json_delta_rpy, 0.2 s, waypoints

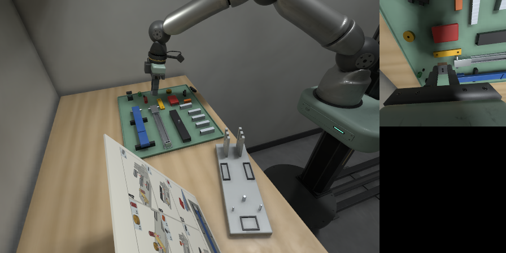R 681 -307 67, 21 -2 -98, 7 100 0, 23. Camera 801 447 469, -26 -74 -62, -94 35 -2

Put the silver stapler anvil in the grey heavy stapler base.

{"arm": {"position": {"x": -8.3, "y": 61.0, "z": 0.5}, "rotation": {"roll": 0.0, "pitch": 0.4, "yaw": -1.5}, "grip": 0.13}}
